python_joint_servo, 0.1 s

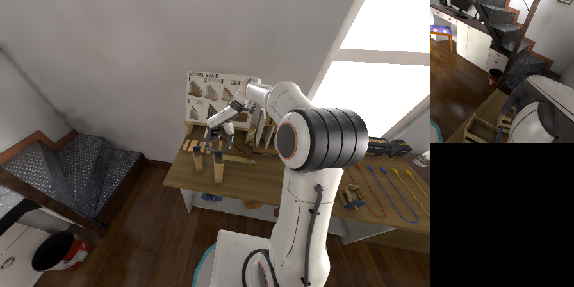R joints -13 21 88 4 106 -124, 488 241 213, -29 -6 -96, -21 98 0, 43, tips 21 22 177, 21 111 178, 9 62 105, -14 57 94, -30 56 85. Torso joints 450. Base. Camera 21 172 718, 69 12 -71, 18 -98 0
arm.servo_j([-0.233, 0.370, 1.539, 0.064, 1.852, -2.168])
arm.gripper.move(0.043)
arm.move_thumb(0.021, 0.022, 0.177)
arm.move_index(0.021, 0.111, 0.178)
arm.move_middle(0.009, 0.062, 0.105)
arm.move_ring(-0.014, 0.057, 0.094)
arm.move_little(-0.030, 0.056, 0.085)
torso.move(0.450)
base.move(0.000, 0.000, 0.000)

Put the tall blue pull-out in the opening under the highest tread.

arm.servo_j([-0.231, 0.369, 1.549, 0.075, 1.841, -2.168])
arm.gripper.move(0.041)
arm.move_thumb(0.021, 0.025, 0.177)
arm.move_index(0.021, 0.108, 0.178)
